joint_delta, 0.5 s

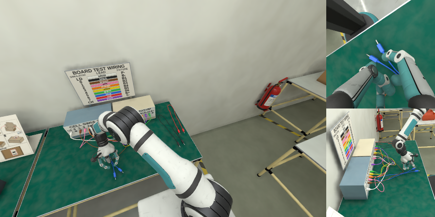R joints -35 58 77 14 72 21, 457 353 919, -49 -6 -87, 86 9 -49, 39, tips 0 28 100, 17 -6 147, 16 22 109, -16 22 108, -18 -5 146. Torso joints 780. Base. Camera 21 163 1731, 69 -24 -68, -32 -95 0

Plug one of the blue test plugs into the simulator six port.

R495521498504488489501t500501500i500500500m500500500r500500500l500500499 B500500500
